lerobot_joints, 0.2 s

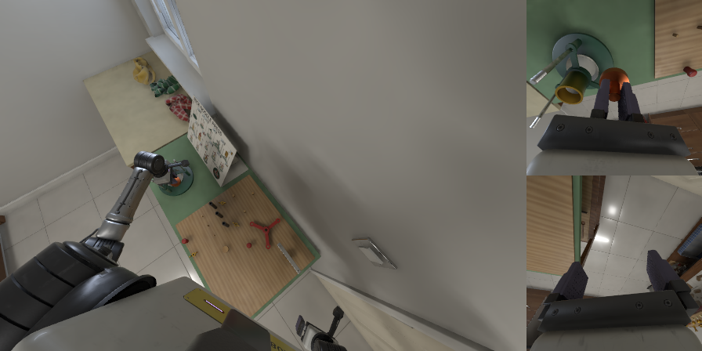R joints -58 15 -6 137 3 -78 15, 50 -250 203, 0 0 -100, 0 -100 0, 94. L joints -20 32 22 100 36 -92 -65, 274 533 201, -1 -1 -100, -79 -61 1, 17. Torso joints 617. Base. Head 27 68. Camera 211 26 960, 33 17 -93, 46 -89 0
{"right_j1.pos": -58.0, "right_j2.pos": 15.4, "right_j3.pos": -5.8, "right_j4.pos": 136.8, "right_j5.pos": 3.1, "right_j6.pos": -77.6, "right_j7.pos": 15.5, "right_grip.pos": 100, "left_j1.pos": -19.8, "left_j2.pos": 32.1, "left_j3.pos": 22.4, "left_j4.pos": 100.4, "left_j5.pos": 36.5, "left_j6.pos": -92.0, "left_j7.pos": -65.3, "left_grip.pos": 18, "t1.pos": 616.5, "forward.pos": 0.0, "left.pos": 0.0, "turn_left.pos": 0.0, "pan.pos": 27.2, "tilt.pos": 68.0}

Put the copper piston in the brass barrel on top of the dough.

{"right_j1.pos": -57.9, "right_j2.pos": 15.4, "right_j3.pos": -5.8, "right_j4.pos": 136.8, "right_j5.pos": 3.1, "right_j6.pos": -77.7, "right_j7.pos": 15.5, "right_grip.pos": 100, "left_j1.pos": -15.7, "left_j2.pos": 35.4, "left_j3.pos": 24.6, "left_j4.pos": 91.9, "left_j5.pos": 38.5, "left_j6.pos": -91.4, "left_j7.pos": -68.2, "left_grip.pos": 11, "t1.pos": 616.2, "forward.pos": 0.0, "left.pos": 0.1, "turn_left.pos": 0.0, "pan.pos": 27.2, "tilt.pos": 68.0}
